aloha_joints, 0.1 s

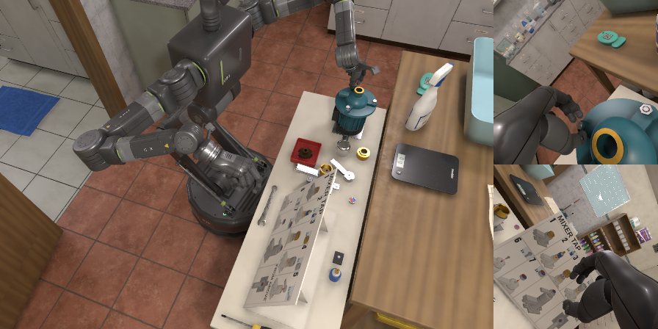R joints 110 106 -91 136 69 -51 9, 386 -392 1072, 43 -20 -88, 86 41 32, 35, tips 15 22 125, 24 72 126, 6 72 125, -10 40 66, -21 39 60. L joints 114 39 -116 105 81 -105 145, 461 272 975, 0 0 -100, -11 -99 0, 20, tips 15 -29 124, 24 -64 125, 7 -65 126, -10 -41 64, -22 -40 58. Torso joints 283. Base. Camera 708 -831 1976, -33 46 -82, 85 53 -4
[1.981, 0.684, -2.022, 1.840, 1.422, -1.828, 2.529, 0.21, 0.015, -0.029, 0.124, 0.024, -0.064, 0.125, 0.007, -0.065, 0.126, -0.010, -0.041, 0.064, -0.022, -0.040, 0.058, 1.923, 1.845, -1.595, 2.375, 1.212, -0.893, 0.158, 0.37, 0.015, 0.022, 0.125, 0.024, 0.072, 0.126, 0.006, 0.072, 0.125, -0.010, 0.040, 0.066, -0.021, 0.039, 0.060, 0.283, 0.000, 0.000, 0.000]

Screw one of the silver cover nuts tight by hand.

[1.994, 0.559, -2.111, 1.581, 1.751, -1.879, 2.904, 0.20, 0.015, -0.029, 0.124, 0.024, -0.064, 0.125, 0.007, -0.064, 0.125, -0.010, -0.040, 0.066, -0.021, -0.039, 0.060, 1.922, 1.845, -1.597, 2.375, 1.211, -0.892, 0.159, 0.37, 0.015, 0.021, 0.125, 0.024, 0.072, 0.126, 0.006, 0.071, 0.125, -0.010, 0.040, 0.066, -0.021, 0.039, 0.060, 0.283, 0.000, 0.000, 0.000]
